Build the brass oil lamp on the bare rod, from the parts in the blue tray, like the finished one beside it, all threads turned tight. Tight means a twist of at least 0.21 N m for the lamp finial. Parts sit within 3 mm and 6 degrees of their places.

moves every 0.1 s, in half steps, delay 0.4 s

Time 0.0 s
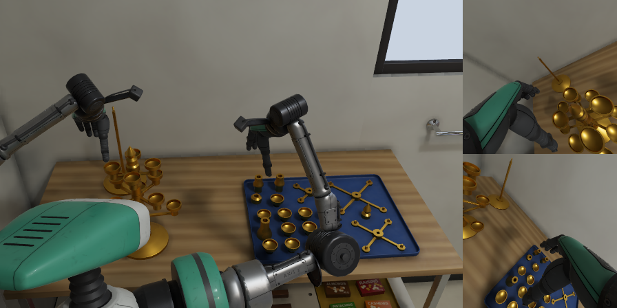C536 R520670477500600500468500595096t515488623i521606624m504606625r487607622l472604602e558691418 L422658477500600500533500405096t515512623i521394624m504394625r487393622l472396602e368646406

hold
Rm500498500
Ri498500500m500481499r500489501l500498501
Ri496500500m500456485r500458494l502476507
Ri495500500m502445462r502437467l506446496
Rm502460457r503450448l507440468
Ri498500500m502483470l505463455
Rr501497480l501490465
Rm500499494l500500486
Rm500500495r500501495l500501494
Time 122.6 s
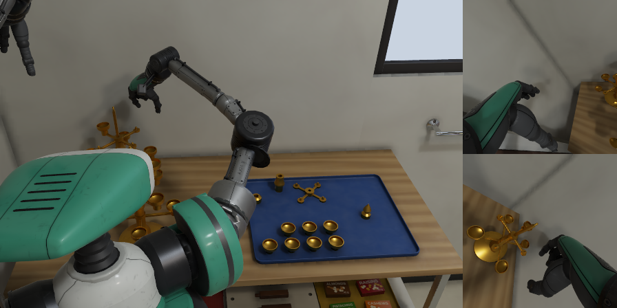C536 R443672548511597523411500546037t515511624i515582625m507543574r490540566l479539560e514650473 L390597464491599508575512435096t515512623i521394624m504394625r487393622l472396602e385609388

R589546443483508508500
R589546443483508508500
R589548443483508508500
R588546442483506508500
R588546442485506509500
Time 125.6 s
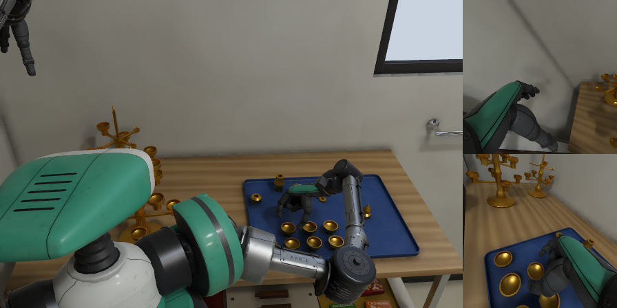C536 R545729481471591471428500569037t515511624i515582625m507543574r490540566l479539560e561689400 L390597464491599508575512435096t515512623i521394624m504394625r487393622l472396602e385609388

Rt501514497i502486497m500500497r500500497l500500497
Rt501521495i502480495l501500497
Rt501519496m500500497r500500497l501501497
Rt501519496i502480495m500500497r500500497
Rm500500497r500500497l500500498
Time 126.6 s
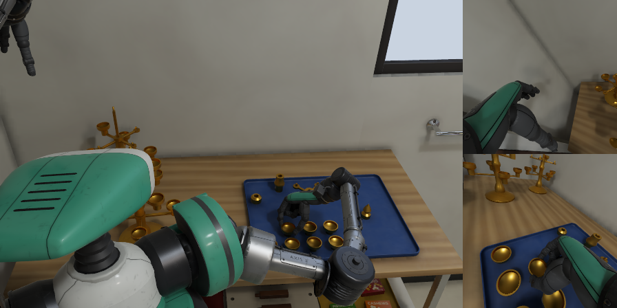C536 R545735482471591471428500570022t515521624i515572625m507543569r490540561l479540555e561690400 L390597464491599508575512435096t515512623i521394624m504394625r487393622l472396602e385609388

R481460508
R454448519500504500500m500501499r499501499l500501499e502496509
R426448530500506500500
R409452538500508500500
R404456541500510500500m500501499r500502499
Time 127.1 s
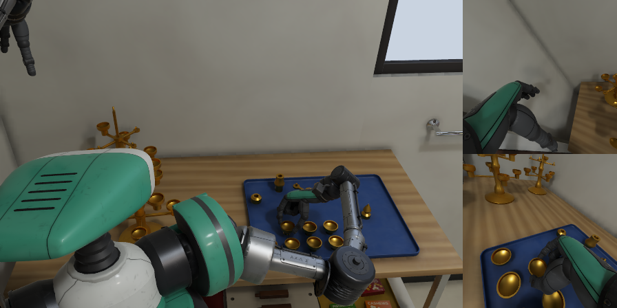C536 R544732482471591471429500570022t515521624i515572625m507543564r491541557l479541552e561690400 L390597464491599508575512435096t515512623i521394624m504394625r487393622l472396602e385609388

R402458543500510500500
R403460541502510501500e501490544
R401460540502510501500e499488549
R401460540501510502500e498482555
R402460543499510502500e496476561
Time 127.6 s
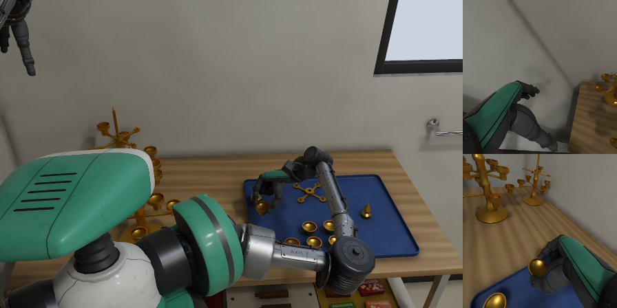C536 R524720491470591472433500575022t515521624i515572625m507545563r490542556l478541551e562688405 L390597464491599508575512435096t515512623i521394624m504394625r487393622l472396602e385609388

R403460541500510500500e493474564
R403460541502510501500e485472573
R403460541502510501500e483468572
R402458543502510501500e476464576
R403462541500510500500t503520495
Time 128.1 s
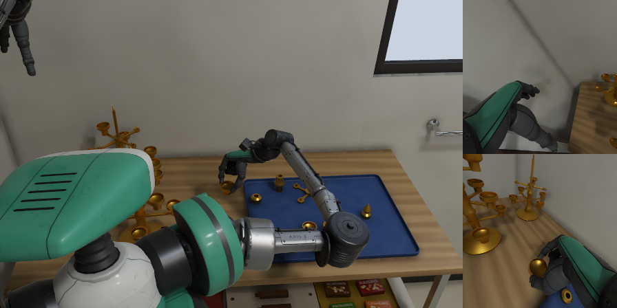C536 R498710502467591475440501580023t515521624i515572625m507545562r490543556l478541551e562683419 L390597464491599508575512435096t515512623i521394624m504394625r487393622l472396602e385609388

R402458543502510501500
R403460541502510501500
R403460541502510501500
R403458541502510501500
R403460541502510501500
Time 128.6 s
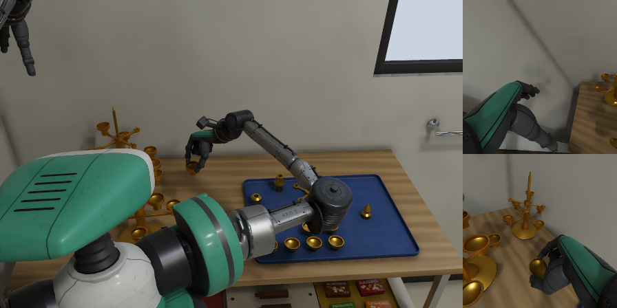C536 R473699514466591478447501585023t515521624i515572625m507545562r490543556l478541551e556674439 L390597464491599508575512435096t515512623i521394624m504394625r487393622l472396602e385610388

R403462541500510500500e429458564
R404462541500510500500e423458556
R409464538502510501500e424458546
R430484529502508501500
R453498521502506501500
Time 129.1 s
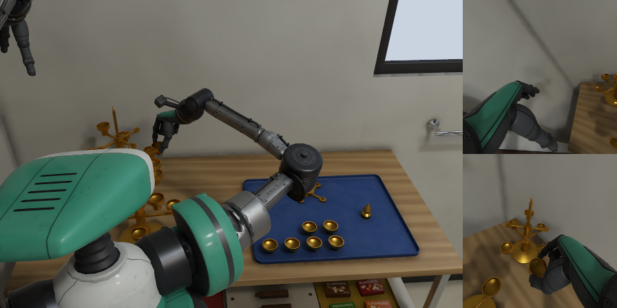C536 R447689525464592481454500589022t516521624i515572625m507545562r490543556l478541551e542664458 L390597464491599508575512435096t515512623i521394624m504394625r487393622l472396602e385610388

R480506511t501519495
R495502503
hold
hold
R501508502
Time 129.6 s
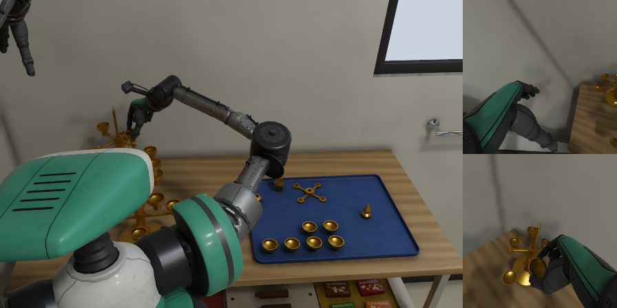C536 R429684533463592484460500592022t516521624i515572625m507545562r490543556l478541551e525656469 L389597464491599508575512435096t515512623i521394624m504394625r487393622l472396602e385609388

R501516504502500501500
R501522504
R502522501
R502522499
R503520497t500515497i501486497
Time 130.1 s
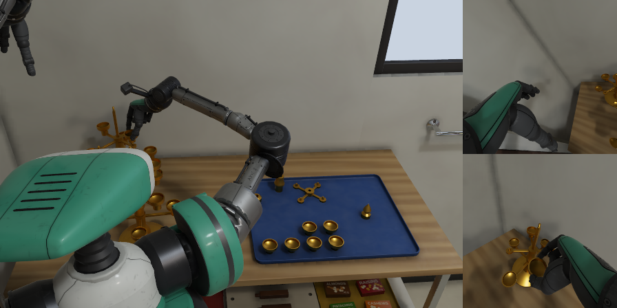C536 R429686533463592484460500592022t516521624i515572625m507545562r490543556l478541551e525656470 L390597464491599508575512435096t515512623i521394624m504394625r487393622l472396602e385609388

R501512498t500505499i500495499
R501504498t500499500i500501500
Rt500499500
Rt500498500i500501500
Rt500498500i500502500
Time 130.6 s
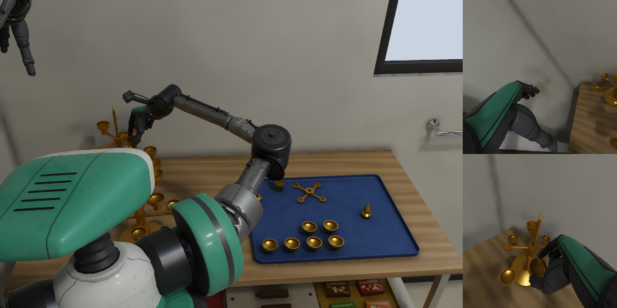C536 R429691533463592485460499592023t516521624i515572625m507545562r490543556l478541551e526658469 L390597464491599508575512435096t515512623i521394624m504394625r487393622l472396602e385609388

R500500500t500494500i500506500m500499502r500499501l500499501
Rt500493500i501507500m500499506r500500503l500499504
Ri500506500r500499504l500499503
Ri500503500m500500506r500498507l501499506
Rt499499500m500500506l501499504
Rr500499505l501499504
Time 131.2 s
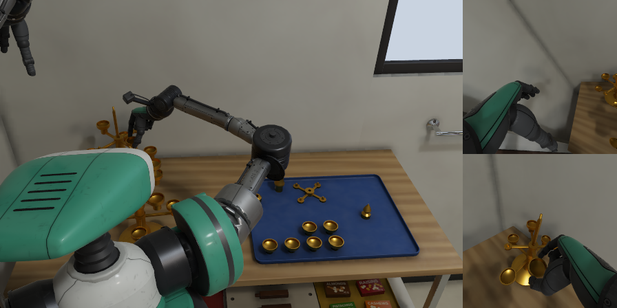C536 R429692533463592485460499592029t516517624i515576625m507545563r490543556l478541551e526658469 L390597464491599508575512435096t515512623i521394624m504394625r487393622l472396602e385609388

Rm499500503r500500502l500500502
hold
Rr500500501
hold
hold
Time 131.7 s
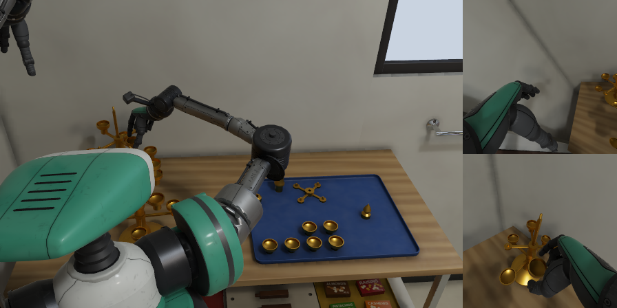C536 R429692533463592485460499592037t515511624i515582625m507544573r490540564l479539558e526658469 L390597464491599508575512435096t515512623i521394624m504394625r487393622l472396602e385609388

R519494505
R543490509
R573492505500498500500
R593502491500494500500
R604514475498492499500
R603522463498492499500
R600526458500490500500
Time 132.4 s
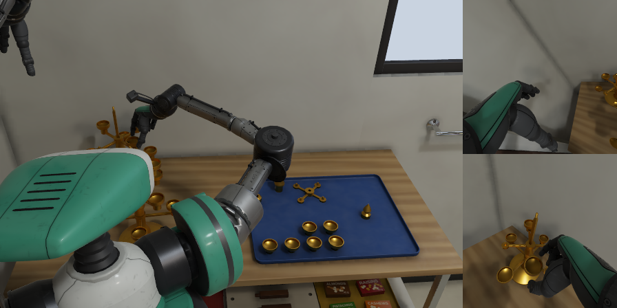C536 R433691534463592485460499592037t515511624i515582625m506544574r490540566l478539559e528659468 L389597464491599508575512435096t515512623i521394624m504394625r487393622l472396602e385609388

R599526456500490500500
R600526456498490499500
R600526456498490499500e545534429
R600526458498490499500e539536430
R600528458498490499500e533536428
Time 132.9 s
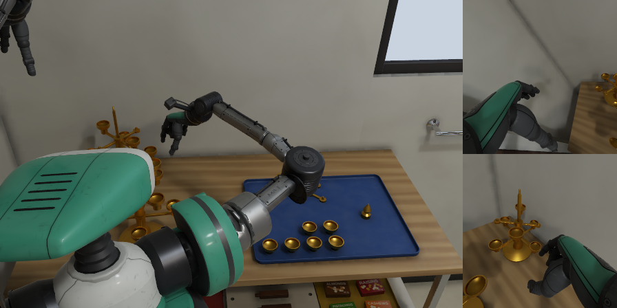C536 R458695528464592483455499589037t515511624i515582625m506544574r490540566l478539559e545666455 L390597464491599508575512435096t515512623i521394624m504394625r487393622l472396602e385609388

R600526458500490500500e529532427
R599526456500490500500e522532431
R599528456498490499500e517530436
R599526460498490499500e512530439
R599528460499490498500
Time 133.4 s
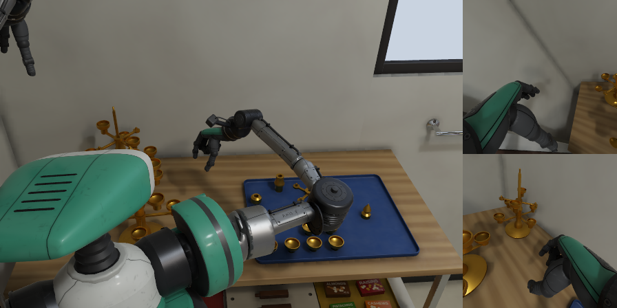C536 R484702516465591479447499585037t515511624i515582625m506544574r490540566l478539559e558675436 L390597464491599508575512435096t515512623i521394624m504394625r487393622l472396602e385610388

R600526458498490499500
R600526458498492499500
R600526458498492499500
R598526457499490498500e499516465
R598526457501490498500
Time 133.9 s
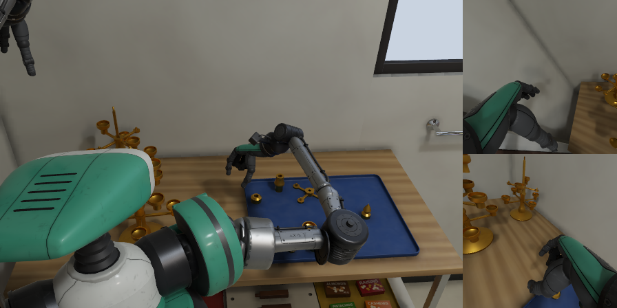C536 R510709505467591477440499580037t515511624i515582625m506544574r490540566l478539559e562683419 L390597464491599508575512435096t515512623i521394624m504394625r487393622l472396602e385610388

R600528458500490500500
R600528458498490499500
R596528459498490499500
R588528463498492499500
R565530472498494499500
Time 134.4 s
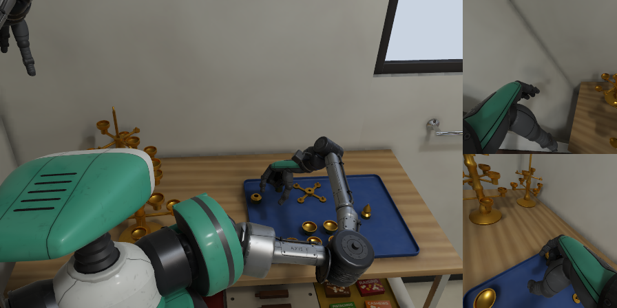C536 R535716493469592474434499575037t515511624i515582625m506544574r490540566l478539559e562687408 L390597464491599508575512435096t515512623i521394624m504394625r487393622l472396602e385609388

R542530482
R519518492501498498500
hold
hold
hold
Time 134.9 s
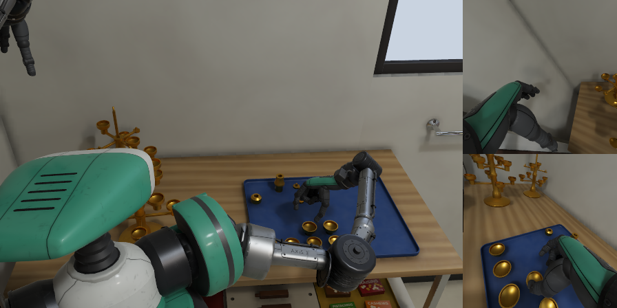C536 R558724483470591472429499570037t515511624i515582625m506544574r490540566l478539559e562686406 L390597464491599508575512435096t515512623i521394624m504394625r487393622l472396602e385609388

R500500500
hold
R499502502
hold
hold
hold
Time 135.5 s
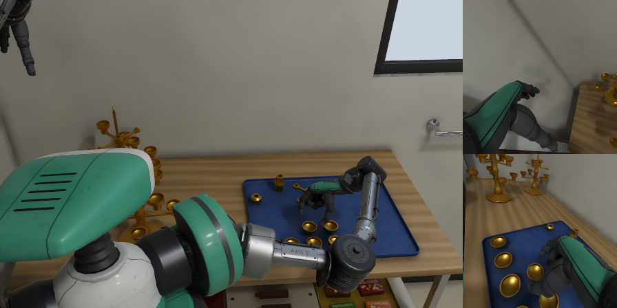C536 R561727482471591471428499570037t515511624i515582625m506544574r490540566l478539559e562687406 L390597464491599508575512435096t515512623i521394624m504394625r487393622l472396602e385609388

R498516499e498512501
R498534499t500503500i500497500
R499542498t500509500i500492500
R500536500t500512500i500488500
R500522500t500502500i500498500
R500508500500500500500t501507499i501492499m501500499r500500498l500500499
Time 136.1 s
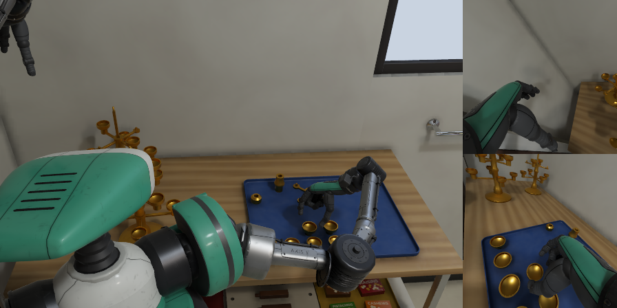C536 R561728483471591471428499570037t515511624i515582625m506544574r490540566l478539559e562687406 L390597464491599508575512435096t515512623i521394624m504394625r487393622l472396602e385609388

Rt501514497i501485497m501500497r500500497l501500497
Rt502519496i502481496r500500497
Rm500500497r500500497l501501497
Rt501520496i502481496m500500497r500500497
Ri502481495m500500497r500500497l500500498
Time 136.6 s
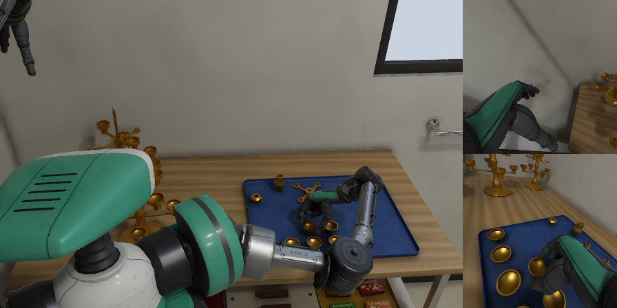C536 R560735483471591471428499570025t515520624i516574625m506544573r490540566l478539559e562690406 L390597464491599508575512435096t515512623i521394624m504394625r487393622l472396602e385610388

Rm500500497r500500497l500500498
Rm500500497l500500498
Rm500500497r500501497l500501498
R498496499
R493480504m500501497l500501498
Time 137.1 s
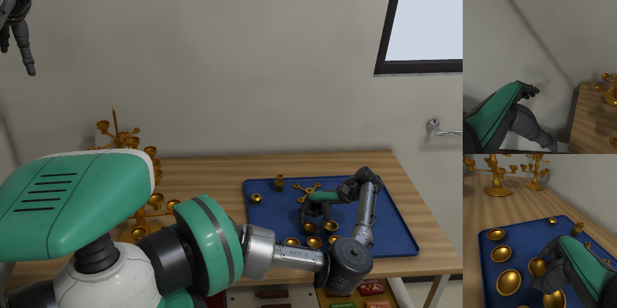C536 R560735482471591471428499570022t515521624i515572625m507544568r490540561l479540555e562690406 L390597464491599508575512435096t515512623i521394624m504394625r487393622l472396602e385610388

R481460509500502500500r499501499
R454450525500506500500
R428450539500510500500
R411456549500512500500r500502499
R405462554500514500500e500498516
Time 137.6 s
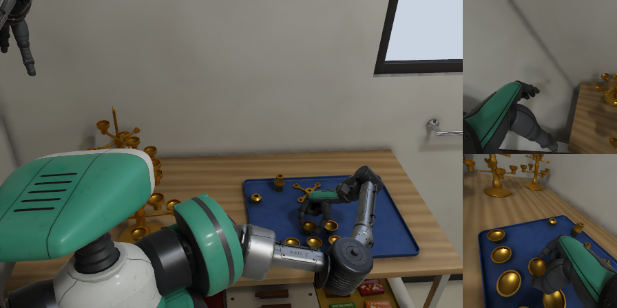C536 R560734483471591471428499570022t515521624i515572625m507544564r490541557l478541552e562689406 L390597464491599508575512435096t515512623i521394624m504394625r487393622l472396602e385610388

R403466553499514502500e500496525
R403466553501514502500e500492531
R404466551502514501500e500490533
R404466551500514500500e498488539
R403464553500514500500e497480551
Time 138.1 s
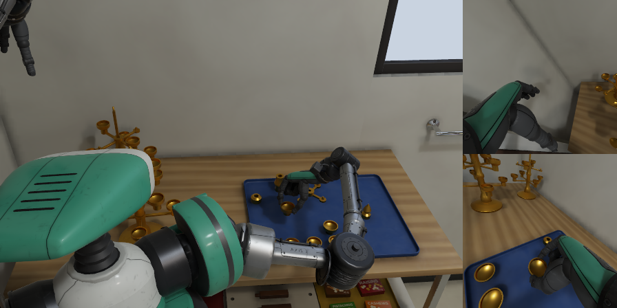C536 R542723493469591473435500576022t515521624i515572625m507545563r490543556l478541551e562687408 L390597464491599508575512435096t515512623i521394624m504394625r487393622l472396602e385610388

R403464553502514501500e495478552
R406468552502514501500
R405464554502514501500
R406468552500514500500
R404466551502514501500
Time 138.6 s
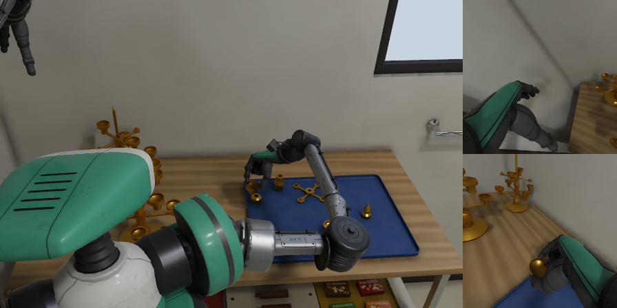C536 R517713507466591477444500583022t515521624i515572625m507545563r490543556l478541551e562684418 L390597464491599508575512435096t515512623i521394624m504394625r487393622l472396602e385609388

R404466551502514501500
R403466553500514500500
R405464554500514500500
R405464554502514501500
R406466552502514501500
